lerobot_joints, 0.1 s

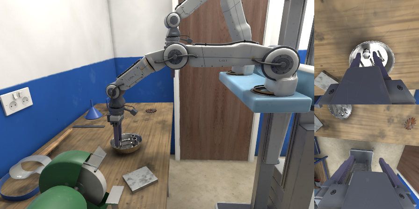R joints -16 12 114 0 54 15, 627 -89 1220, 0 0 -100, 0 -100 0, 80. L joints -7 78 46 0 52 7, 882 110 948, 7 0 -100, 0 -100 0, 36. Torso joints 893. Camera 602 857 1379, 11 -94 -32, -99 -10 -5
{"right_j1.pos": -15.5, "right_j2.pos": 12.2, "right_j3.pos": 113.9, "right_j4.pos": 0.0, "right_j5.pos": 53.9, "right_j6.pos": 15.5, "right_grip.pos": 100, "left_j1.pos": -7.2, "left_j2.pos": 78.4, "left_j3.pos": 45.6, "left_j4.pos": -0.3, "left_j5.pos": 52.2, "left_j6.pos": 7.4, "left_grip.pos": 45, "t1.pos": 892.7}

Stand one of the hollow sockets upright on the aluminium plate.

{"right_j1.pos": -15.5, "right_j2.pos": 12.2, "right_j3.pos": 113.9, "right_j4.pos": 0.0, "right_j5.pos": 53.9, "right_j6.pos": 15.5, "right_grip.pos": 100, "left_j1.pos": -7.2, "left_j2.pos": 78.5, "left_j3.pos": 45.5, "left_j4.pos": -0.3, "left_j5.pos": 52.2, "left_j6.pos": 7.4, "left_grip.pos": 0, "t1.pos": 892.7}
